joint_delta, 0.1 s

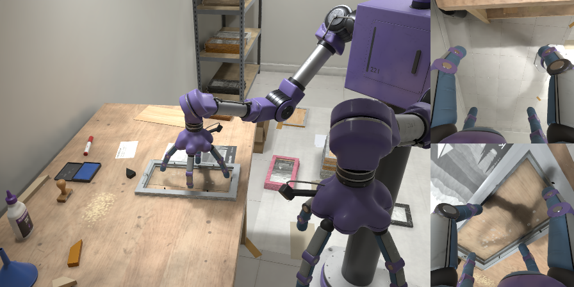R joints 35 11 77 63 -142 8, 669 -363 45, 5 -4 -100, 72 69 1, 124, tips 0 -70 179, 117 0 177, 0 74 179, -116 0 177. L joints 82 3 30 55 -146 140, 791 319 290, -2 6 -100, -8 -100 -6, 195, tips 0 110 179, 110 0 179, 0 -110 179, -110 0 179. Camera 1265 559 855, -51 -67 -54, -78 62 -4

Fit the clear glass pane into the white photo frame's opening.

R498499498490512491484t500521496i499500501m500468495r499500500 L500500501501499501500
